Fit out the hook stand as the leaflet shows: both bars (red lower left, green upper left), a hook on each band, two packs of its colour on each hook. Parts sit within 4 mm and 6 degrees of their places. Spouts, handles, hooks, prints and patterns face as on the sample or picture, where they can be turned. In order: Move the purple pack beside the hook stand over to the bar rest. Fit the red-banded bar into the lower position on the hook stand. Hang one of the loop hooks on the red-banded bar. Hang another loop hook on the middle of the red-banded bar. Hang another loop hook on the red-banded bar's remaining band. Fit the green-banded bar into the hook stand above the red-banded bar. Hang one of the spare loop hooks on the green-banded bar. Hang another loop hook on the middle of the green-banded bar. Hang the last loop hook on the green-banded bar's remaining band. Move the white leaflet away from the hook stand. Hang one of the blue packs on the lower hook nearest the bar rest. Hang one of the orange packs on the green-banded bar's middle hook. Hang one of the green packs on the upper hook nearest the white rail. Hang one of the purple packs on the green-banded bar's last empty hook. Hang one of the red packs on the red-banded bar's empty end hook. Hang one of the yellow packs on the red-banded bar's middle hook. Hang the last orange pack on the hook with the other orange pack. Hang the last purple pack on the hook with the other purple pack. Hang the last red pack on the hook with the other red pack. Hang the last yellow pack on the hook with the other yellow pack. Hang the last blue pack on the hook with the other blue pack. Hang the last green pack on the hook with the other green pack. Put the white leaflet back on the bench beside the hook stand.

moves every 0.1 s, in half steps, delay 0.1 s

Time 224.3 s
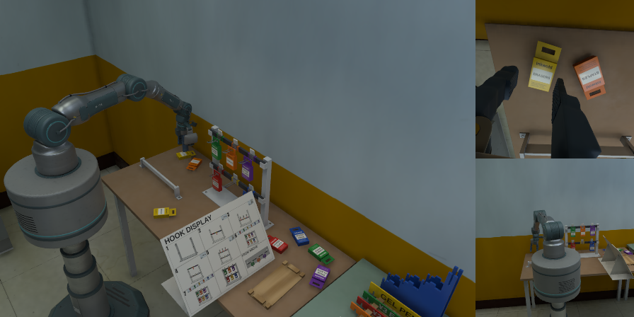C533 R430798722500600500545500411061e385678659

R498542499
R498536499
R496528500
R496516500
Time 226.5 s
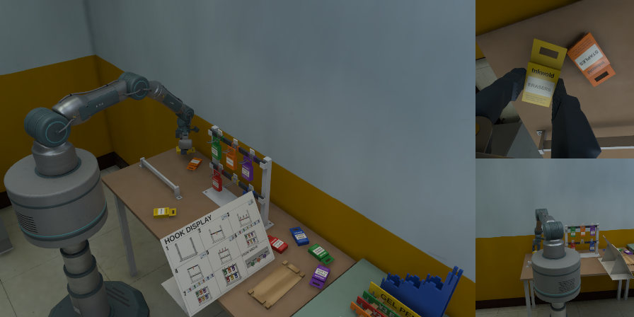C533 R428798717489599506511507401048e389673655

R494482458502566528500
R495482460501566528500
R494484460501566529500
R496486461501566530500
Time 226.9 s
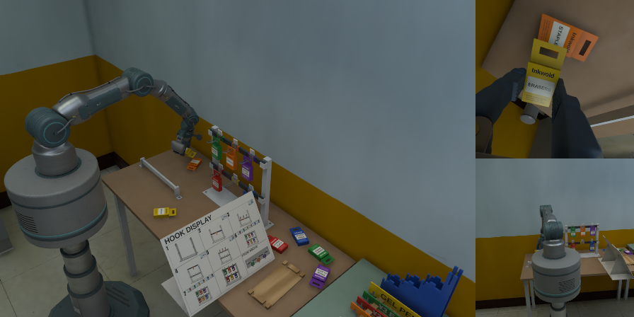C533 R427795708475595517463507407048e395666648

R497490461498564530500
R497490462498564531500
R497492462496562531500
R497494462496562530500
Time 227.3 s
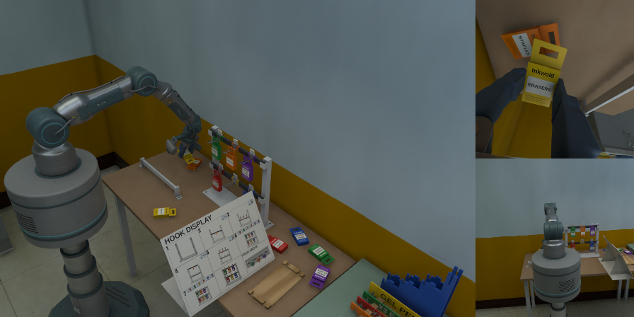C533 R427793701466589530424493435048e401663640

R500494461497562533500
R501494461496564535500
R504494460495562536500
R505494460495560536500
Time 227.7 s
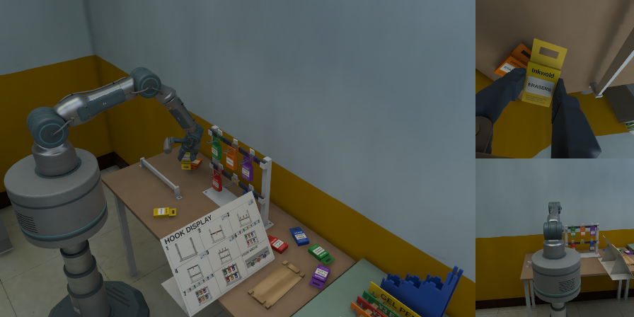C533 R428792692463582544407471475048e407661632

R507494459497560536500
R511494459498560537500
R515492456500560539500
R519492455501558540500
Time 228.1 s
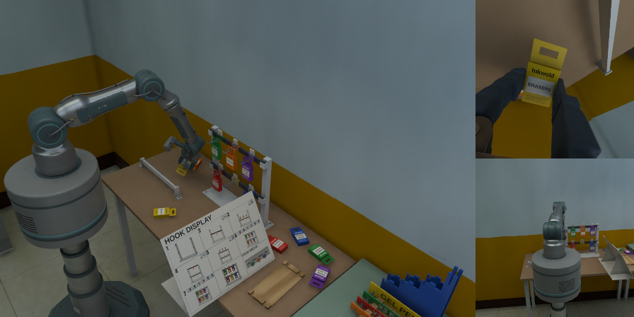C533 R430791684465573558417447517048e412661624

R523490453502558540500
R528488451505556543500
R531486446507556542500
R534486443508554543500
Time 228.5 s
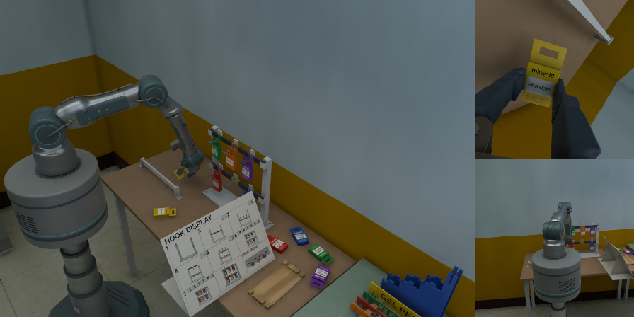C533 R435790674472563573450426544048e417662612

R536486440512554544500
R539484438513554545500
R539484434516554545500
R538486431518552545500
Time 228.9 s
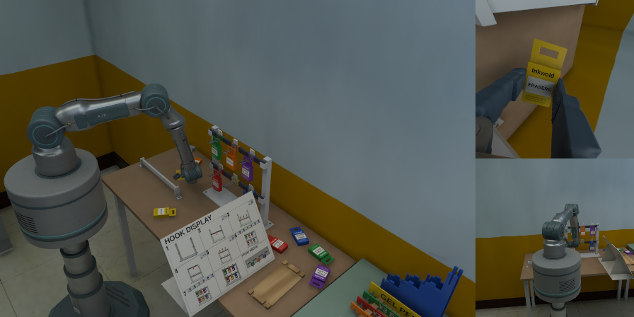C533 R443787662485549586496413549048e422666599

R540488428520550545500
R541488424522550545500
R541488422524550545500
R541488420525550544500
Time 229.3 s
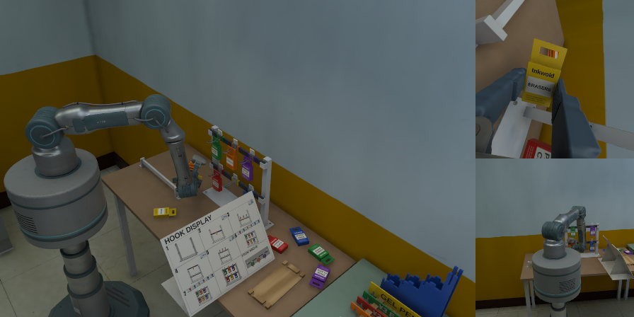C533 R452785647505535594541414530048e425671584

R543492419527548544500
R543494417530548544500
R544494415531546543500
R543494414533546541500
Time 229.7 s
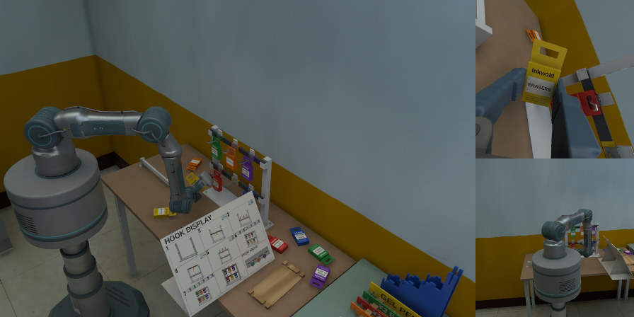C533 R462784630528522593572431494048e426677570

R548494413536546539500
R550494412540546538500
R555494415542546534500
R556496418543544533500
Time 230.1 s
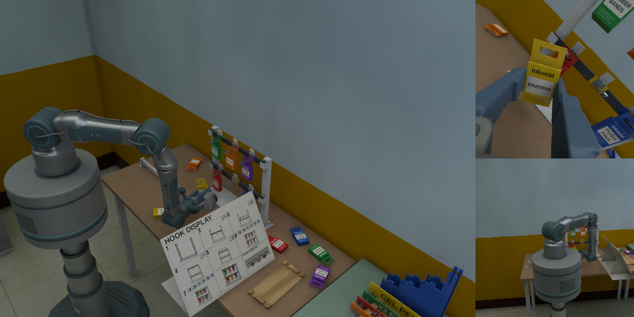C533 R472783612553511584580461455048e424683559

R555496434538538526500
R552496454532530520500
R546498479522520513500
R535500498514512507500
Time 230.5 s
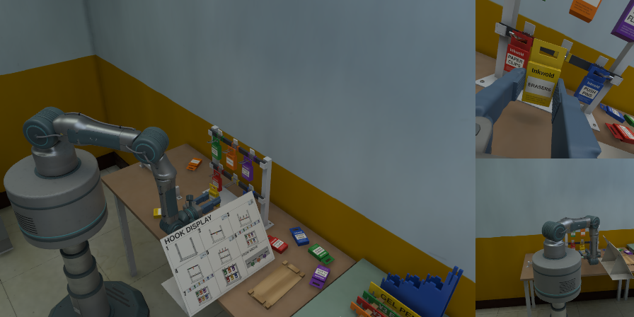C533 R484783597572502569569493428048e424688555

R519498506
hold
hold
R496496498500500500500
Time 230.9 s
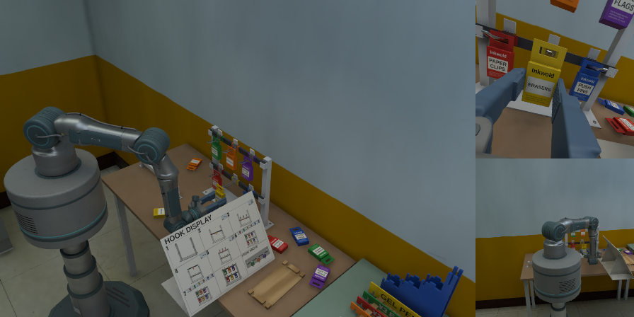C533 R489783597576500565565500424048e424690557

hold
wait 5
R498496502
hold
hold
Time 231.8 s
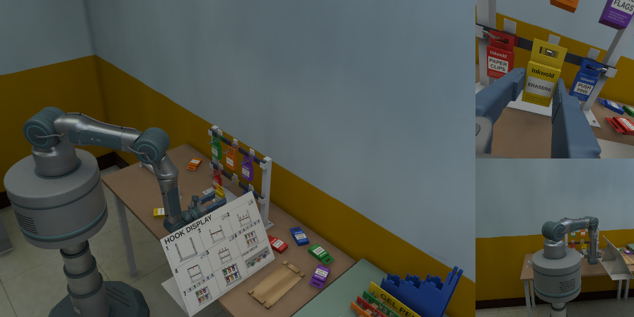C533 R489783597576500565565500424048e424690557

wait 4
R507498507
R514498513500498498500
R516498516
R518498499
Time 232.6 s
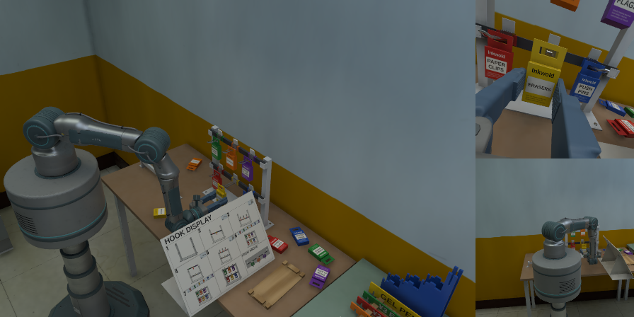C533 R491783599575500566566500425048e424690559

R511500511
R511502512
R513502511
R515502515
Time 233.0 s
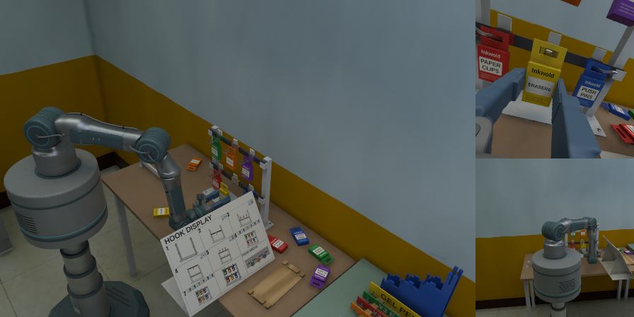C533 R494784602575499566566500425048e425692561

R519500518
R522498523
R523496522
R522498519
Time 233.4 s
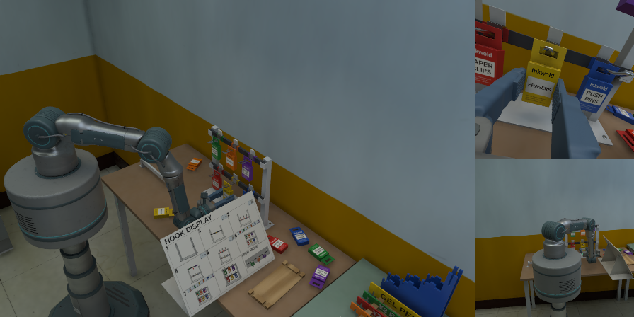C533 R498784606575499566566500425048e425694565

R512500512
R504502503
hold
hold
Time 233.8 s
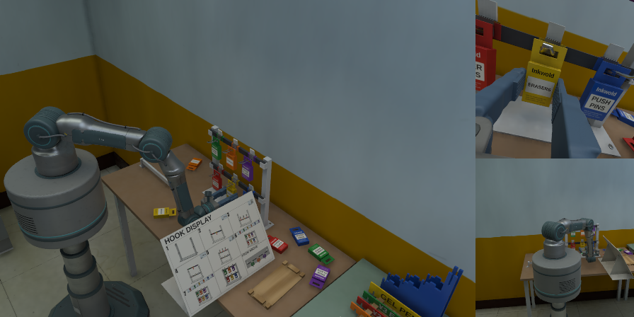C533 R502785608575499566566500425048e425695567

hold
R496498500500500500513
hold
R497498500
hold
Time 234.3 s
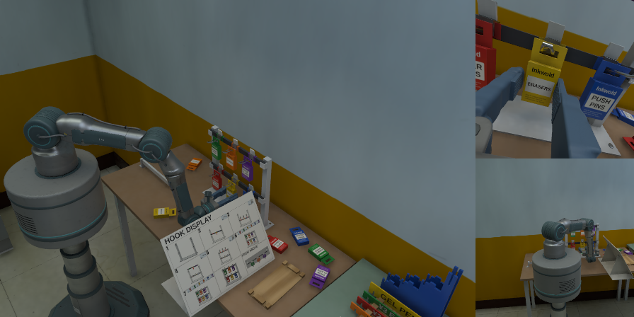C533 R501785608575499566566500425060e425695567

hold
hold
R494496494
R489496486
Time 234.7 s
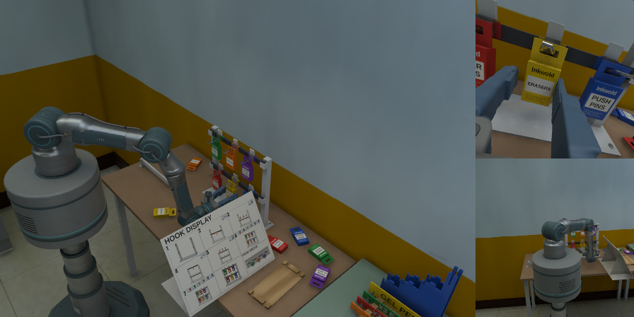C533 R502785608575499566566500425061e425695567

R473494473
R459492464496500499500
R438480469490498501500
R436468463484496499500
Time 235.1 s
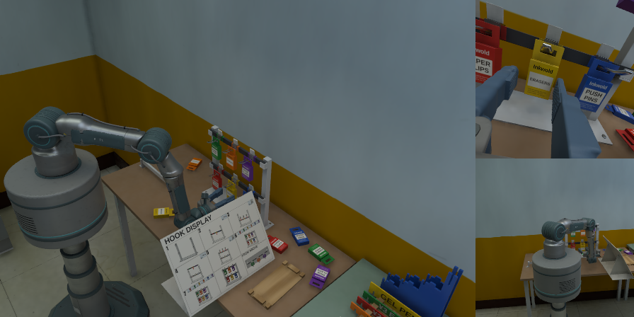C533 R497785604575500566566499425061e425693563

R429458484478490496500
R425454507474484494500
R422452541467474494500
R417450569461466491500
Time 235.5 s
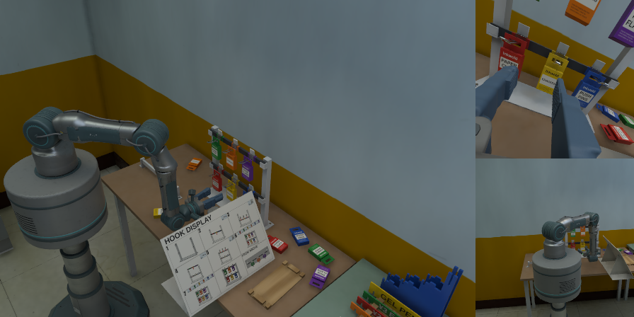C533 R483778600572508569569487429061e424679556

R416452591460460487500
R416458604461456485500
R417464609462452482500
R419468611464452482500
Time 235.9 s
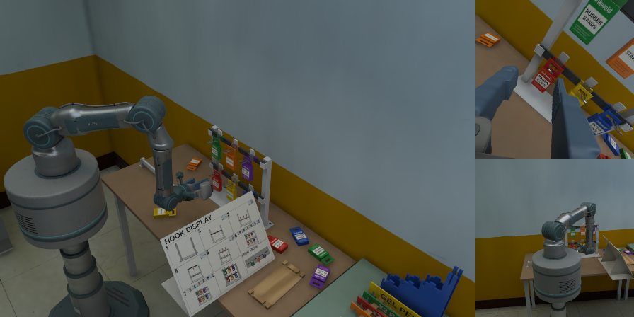C533 R467769616554525580582464456061e422659564

R422474612466452484500
R425480614467454484500
R434492613471458489500
R445504613473466495500
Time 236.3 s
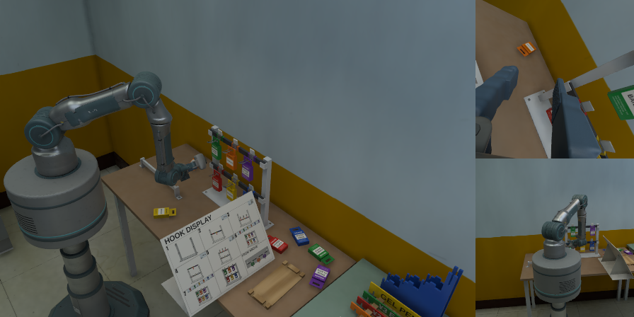C533 R451764639531541586585447495061e418644582

R458518613476478505500
R470530613479490513500
R484538612481502520500
R495544609481516526500
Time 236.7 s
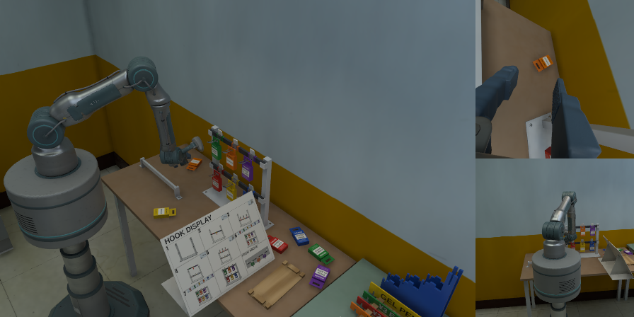C533 R442768663515556581585450519061e412639603

R509550606486532533500
R520554603490544537500
R528558595494552538500
R531556586499554535500
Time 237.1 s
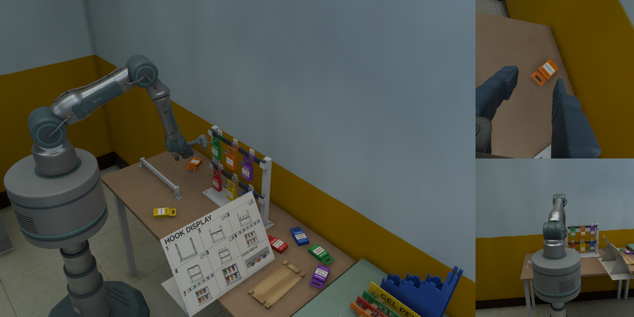C533 R444779686515568572596473505061e407646623

R527554571501550531500
R522550556502542524500
R515542536500530516500
R509530520500520510500
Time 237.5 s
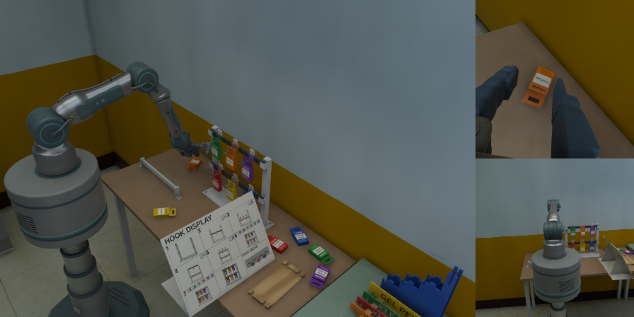C533 R449791702522572566596495472061e404657635

R504514507
hold
hold
hold
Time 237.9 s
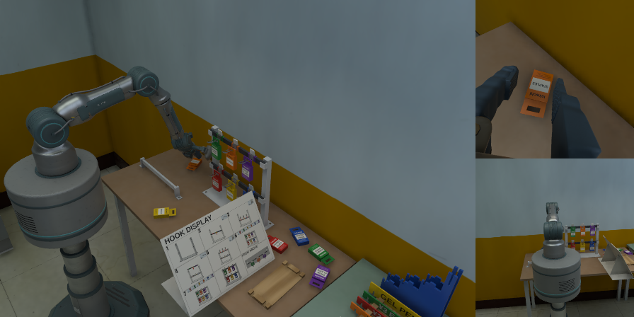C533 R451795705524573564593500464061e403662638

hold
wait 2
R502516506
R505534513
R504544516500498500500
